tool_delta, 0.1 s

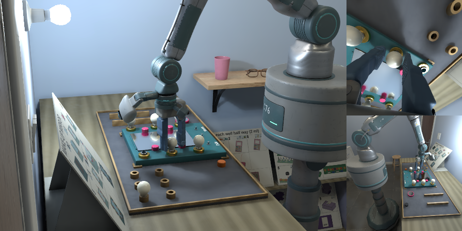R -17 599 1393, 0 100 0, -87 0 -49, 45. Base. Camera 663, 0 34 94, 100 -1 0

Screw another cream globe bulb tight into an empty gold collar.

R510497500500501448500 B500500500
